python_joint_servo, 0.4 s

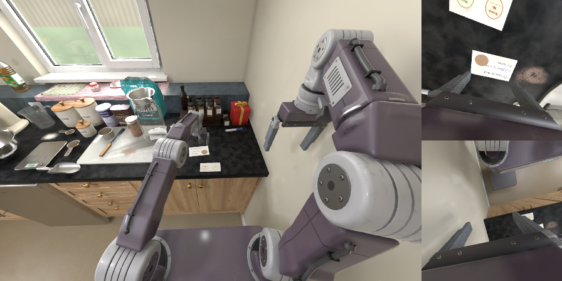R joints 14 -1 76 0 104 -14, 320 -251 1278, 0 0 -100, 0 100 0, 110. L joints -15 64 42 -6 59 23, 638 60 963, 27 3 -96, -10 100 0, 110. Torso joints 693. Camera 24 -3 1608, 71 -2 -71, -3 -100 0
right.servo_j([0.241, -0.010, 1.334, 0.001, 1.818, -0.241])
right.gripper.move(0.110)
left.servo_j([-0.258, 1.122, 0.734, -0.112, 1.028, 0.403])
left.gripper.move(0.110)
torso.move(0.693)

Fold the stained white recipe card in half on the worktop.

left.servo_j([-0.269, 1.130, 0.802, -0.127, 0.948, 0.437])
